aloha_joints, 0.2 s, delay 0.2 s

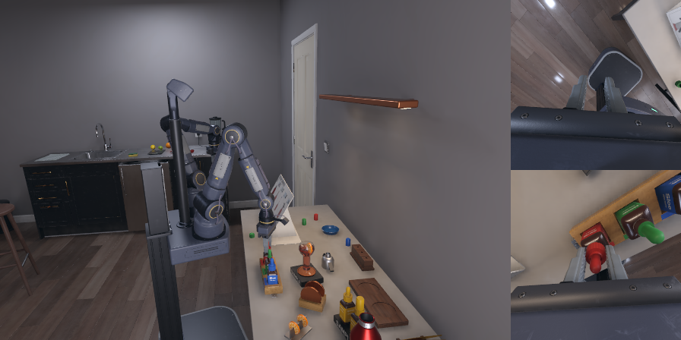R joints -19 21 -52 133 -2 23 14, 284 -332 106, 0 0 -100, -67 -75 0, 28. L joints 33 -17 1 111 -17 75 0, 241 410 328, 1 0 -100, 50 -87 0, 25. Torso joints 576. Base. Camera -182 -1501 808, 33 91 -26, 94 -35 -4
[0.581, -0.302, 0.012, 1.941, -0.294, 1.316, -0.002, 0.23, -0.323, 0.369, -0.908, 2.325, -0.038, 0.402, 0.239, 0.25, 0.576, 0.000, 0.000, 0.000]

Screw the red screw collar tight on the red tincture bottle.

[0.581, -0.302, 0.012, 1.939, -0.293, 1.317, -0.003, 0.23, -0.469, 0.466, -1.108, 2.323, 0.299, 0.424, 0.733, 0.00, 0.576, 0.000, 0.000, 0.000]
